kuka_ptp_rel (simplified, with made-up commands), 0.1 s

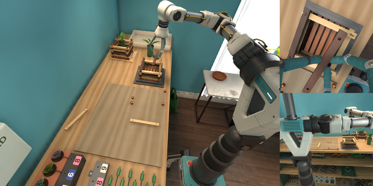R joints 122 91 -106 122 96 -98 -138, 424 -486 176, 7 3 -100, -98 18 -7, 17, tips 0 -17 199, 11 9 198, -11 9 198. Torso joints 356. Base. Camera 461 407 721, 5 -70 -71, -99 -10 3

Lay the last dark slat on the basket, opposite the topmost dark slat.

PTP_REL {A1 -0.36, A2 1.70, A3 0.61, A4 1.13, A5 -0.19, A6 -0.68, A7 -1.63}
GRIP(1.7)
